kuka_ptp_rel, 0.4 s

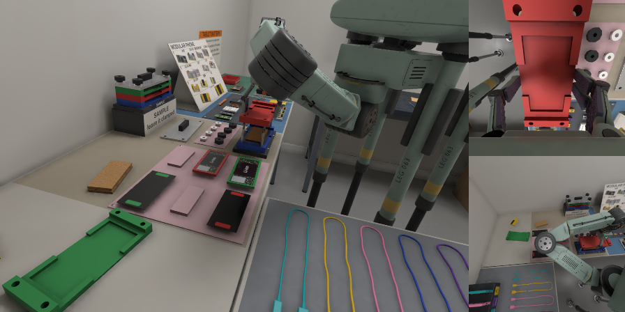R joints -17 110 60 136 -125 -94 8, 366 -237 111, 0 0 -100, 72 -69 0, 92. Torso joints 605. Base. Camera 867 466 381, -45 -76 -46, -88 47 9

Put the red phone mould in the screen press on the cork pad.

PTP_REL {A1 0.18, A2 -1.14, A3 2.65, A4 1.81, A5 2.60, A6 1.58, A7 -0.65}
GRIP(85.9)
